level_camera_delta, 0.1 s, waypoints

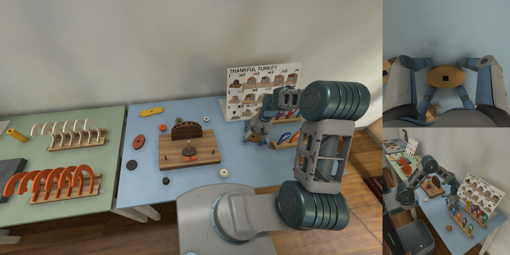R 343 727 466, 0 100 0, -49 0 87, 87, tips 0 -54 157, 53 0 157, 0 53 157, -53 0 157. Base. Head -7 54. Camera 745, 0 81 59, 100 0 0

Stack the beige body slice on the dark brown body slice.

R500500500500501500501t500500500i499500500m500500500r500500500 B500500500 E501499
